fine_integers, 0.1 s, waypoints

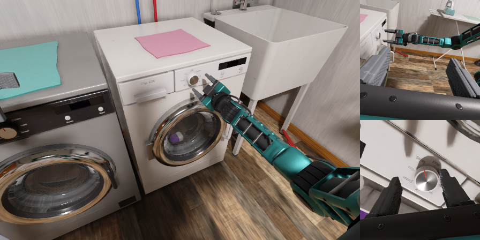R 660 -402 773, 100 -6 -7, 0 73 -68, 64. L 481 116 992, -7 -99 -13, -100 7 1, 94. Camera 114 -37 1174, 66 -33 -67, -44 -90 0
66046,-40204,77267,-5667,15833,-6203,6408,48084,11595,99177,12565,-13375,10910,9400

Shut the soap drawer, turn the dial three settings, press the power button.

66493,-44632,76520,-5292,17093,-6856,6491,48114,11580,99144,12571,-13372,10907,9400
